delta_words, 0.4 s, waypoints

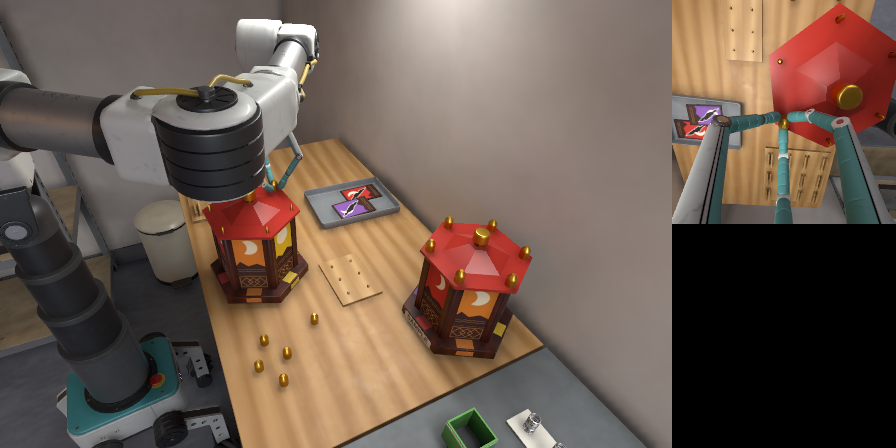R -130 472 727, 0 100 1, -100 0 3, 14, tips 0 -12 199, 10 6 199, -15 7 200. Camera 674, 1 63 78, 100 -1 0

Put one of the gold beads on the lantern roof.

R up 11 open 8t500493500i507504500m495503500
